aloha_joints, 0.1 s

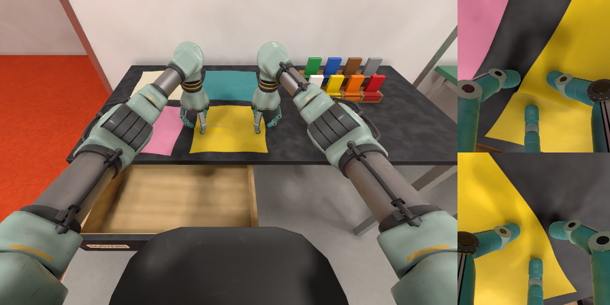R joints 76 5 -52 39 96 -125 -140, 663 -122 815, 0 0 -100, -86 -51 0, 43, tips 0 -25 147, 24 14 146, -29 20 147. L joints 76 4 -51 39 96 -126 -139, 660 112 816, 0 0 -100, 86 -50 0, 40, tips 0 25 147, 22 -13 147, -28 -19 147. Torso joints 266. Base. Head 0 49. Camera 104 0 1298, 66 0 -75, 0 -100 0
[1.325, 0.063, -0.888, 0.688, 1.670, -2.203, -2.423, 0.28, 0.000, 0.025, 0.147, 0.022, -0.013, 0.147, -0.028, -0.019, 0.147, 1.332, 0.079, -0.906, 0.679, 1.678, -2.184, -2.451, 0.30, 0.000, -0.025, 0.147, 0.024, 0.014, 0.146, -0.029, 0.020, 0.147, 0.266, 0.000, 0.000, 0.000, 0.001, 0.849]

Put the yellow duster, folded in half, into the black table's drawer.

[1.323, 0.056, -0.891, 0.681, 1.658, -2.189, -2.428, 0.21, 0.000, 0.020, 0.147, 0.017, -0.010, 0.147, -0.023, -0.013, 0.146, 1.333, 0.070, -0.909, 0.667, 1.666, -2.170, -2.457, 0.24, 0.000, -0.020, 0.147, 0.020, 0.012, 0.146, -0.027, 0.015, 0.147, 0.266, 0.000, 0.000, 0.000, 0.001, 0.849]
